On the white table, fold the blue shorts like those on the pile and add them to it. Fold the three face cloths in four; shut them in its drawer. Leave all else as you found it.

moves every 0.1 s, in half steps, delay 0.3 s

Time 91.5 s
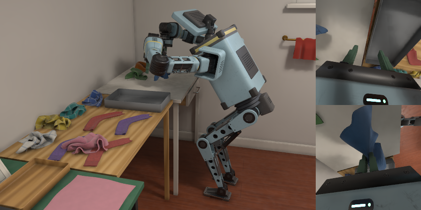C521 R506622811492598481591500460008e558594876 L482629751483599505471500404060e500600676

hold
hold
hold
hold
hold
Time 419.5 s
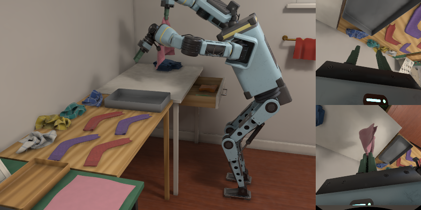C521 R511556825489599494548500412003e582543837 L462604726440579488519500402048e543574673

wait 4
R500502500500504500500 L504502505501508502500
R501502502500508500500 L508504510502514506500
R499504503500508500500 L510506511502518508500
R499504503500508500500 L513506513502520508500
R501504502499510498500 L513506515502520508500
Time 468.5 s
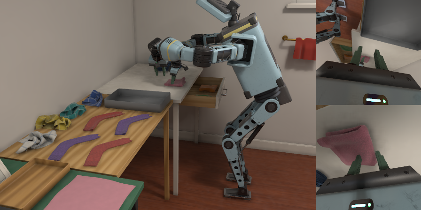C521 R524668809488596524476521405043e573600859 L502626722511590541403500526036e557585653

R500510500
hold
hold
hold
R500502500
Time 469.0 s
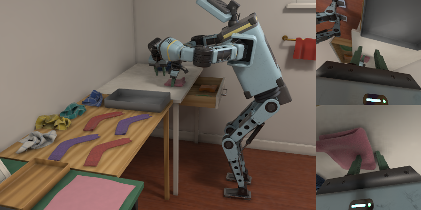C521 R524672809487596524476520405043e573602858 L502626722511590541403500526036e557585653

R500504500
R500504500
R500504500
R500504500
hold
R500504500
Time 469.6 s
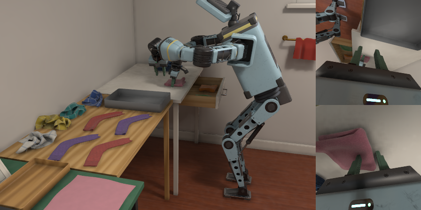C521 R524673809487596524476520405043e573602858 L502626722511590541403500526036e557585653

R500504500500500500496
R501504502
R501502504500500500493
R502504506
R502504506497500499495
R502504508
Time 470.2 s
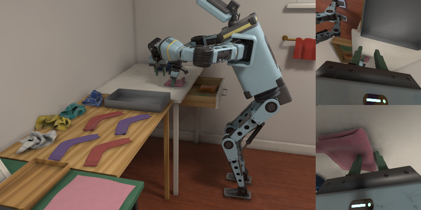C521 R524673809487596524476521405033e573603859 L502626722511590541403500526036e557585653

R502504506500500500494
R501506508
R500504506500500500493
R501504508
R502506508500500500493
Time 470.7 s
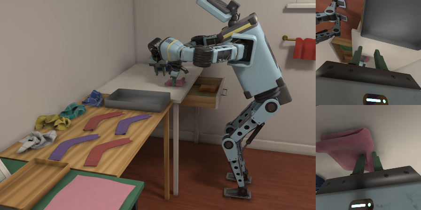C521 R525673810487596524476521405023e574603860 L502626722511590541403500526036e557585653

R502506508
R502506508499500498493
R501506510
R502506512500502500494
R501506510500502500494
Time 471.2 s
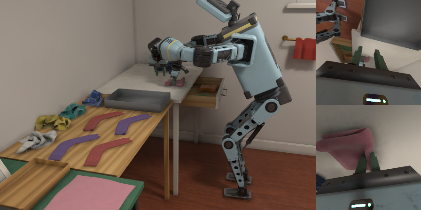C521 R525673812487596524476520405012e574602861 L502626722511590541403500526036e557585653

R501508510500500500495
R501508510500500500495
R501506508501500497495
hold
hold
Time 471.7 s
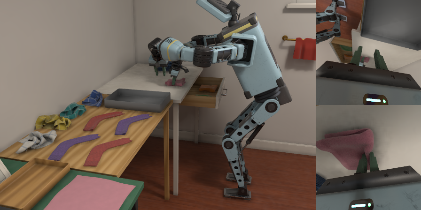C521 R525672813487596523476520405010e575602863 L502626722511590541403500526036e557585653

R501494504
R502484506502502499500
R501480508504502501500
R500474506
R502468506504500499500
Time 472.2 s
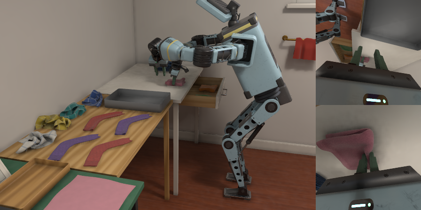C521 R526671814488596524476521405009e575601863 L502626722511590541403500526036e557585653

R502468508504502499500
R503468510504502499500
R504466511504500499500
R502464514506500498500
R503464516506502498500
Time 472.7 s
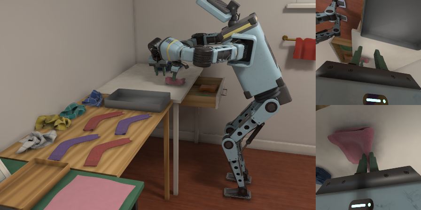C521 R526663816488596527475524406009e574597864 L502626722511590541403500526036e557585653

R506464519e504472513
R507462521504500499500
R507464523506500498500
R508466525506502498500
R511466526504502499500
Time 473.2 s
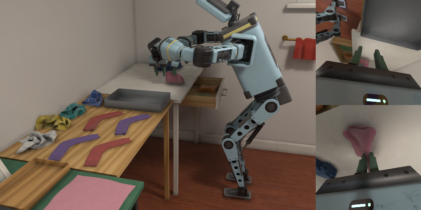C521 R527653820489595531475527407009e575590867 L501626722511590541403500526036e557585653

R511466526504502499500
R512466530504502499500
R514466531
R515468533504502499500e516466524
R517472534e518454522
